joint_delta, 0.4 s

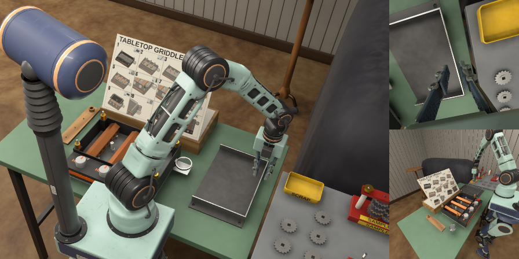R joints 27 33 -15 104 12 44 -45, 412 -304 116, 0 0 -100, -4 -100 0, 26. Torso joints 404. Base. Camera -592 -338 1241, 69 20 -70, 35 -93 8

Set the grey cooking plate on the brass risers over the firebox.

R516563520508518428485500 B500500500
